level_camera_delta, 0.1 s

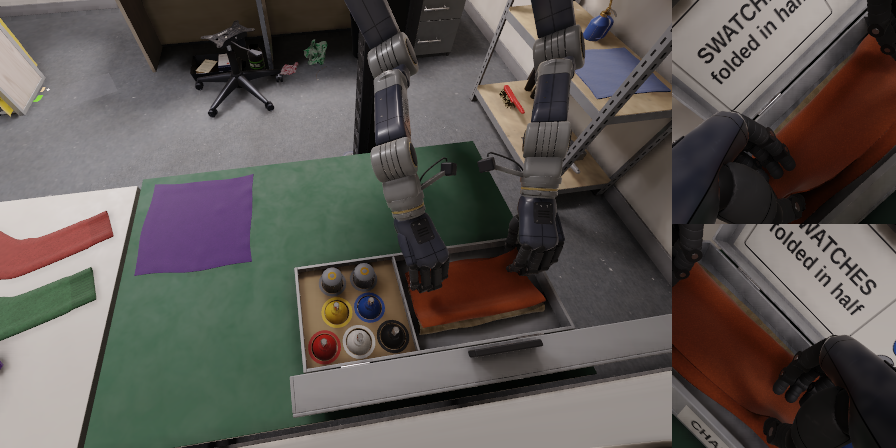R 172 598 262, 8 98 -19, 39 -20 -90, 23, tips 15 28 124, 21 66 125, 4 66 125, -13 66 121, -28 68 109. L 353 599 292, -1 98 -20, 7 20 98, 23, tips 15 -28 125, 21 -66 125, 4 -66 125, -13 -66 122, -27 -69 109. Base. Camera 638, -1 84 54, 100 1 0

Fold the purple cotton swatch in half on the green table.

R499499506506500503499t500500500i500500500m500501500r500501501l500500500 L499499504507500500501t500500500i500500500m500500500r500499500l500500500
